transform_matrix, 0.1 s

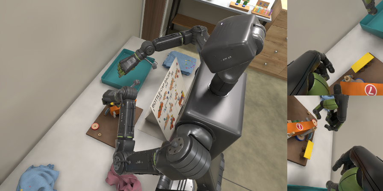R 481 -234 176, 41 -1 -91, 31 94 13, 13, tips 15 27 124, 15 67 125, 6 43 74, -10 40 66, -21 39 60. L 449 -50 129, 5 -2 -100, -99 14 -5, 15, tips 17 -26 107, 17 -68 107, 6 -44 74, -10 -41 65, -22 -39 59. Base. Camera 132 454 963, 17 -60 -78, -91 -40 11
right matrix: -0.857 0.312 0.410 0.481 0.336 0.942 -0.013 -0.234 -0.390 0.127 -0.912 0.176; gripper: 0.013; thumb: 0.015 0.027 0.124; index: 0.015 0.067 0.125; middle: 0.006 0.043 0.074; ring: -0.010 0.040 0.066; little: -0.021 0.039 0.060
left matrix: -0.145 -0.988 0.046 0.449 -0.989 0.145 -0.019 -0.050 0.012 -0.049 -0.999 0.129; gripper: 0.015; thumb: 0.017 -0.026 0.107; index: 0.017 -0.068 0.107; middle: 0.006 -0.044 0.074; ring: -0.010 -0.041 0.065; little: -0.022 -0.039 0.059
base: 0.000 0.000 0.000

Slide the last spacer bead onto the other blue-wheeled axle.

right matrix: -0.857 0.312 0.410 0.481 0.336 0.942 -0.013 -0.234 -0.390 0.126 -0.912 0.176; index: 0.015 0.066 0.126
left matrix: -0.283 -0.953 0.109 0.449 -0.959 0.279 -0.045 -0.032 0.012 -0.118 -0.993 0.128; gripper: 0.016; thumb: 0.017 -0.025 0.106; ring: -0.010 -0.040 0.066; little: -0.021 -0.039 0.059
